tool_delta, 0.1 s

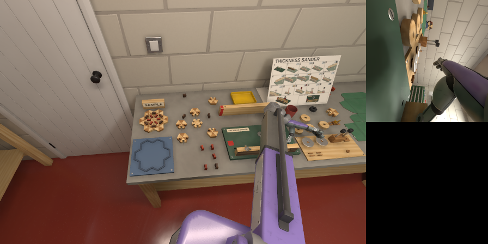R 626 771 449, 17 49 -85, 96 -27 3, 93, tips 9 -36 105, 21 130 99, 4 132 103, -13 132 99, -32 124 76. Base. Camera 831, 0 80 60, 100 0 0

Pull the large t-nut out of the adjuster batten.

R502500495498500498500t494505502i500500500m500500500r500500500l500499501 B500500500
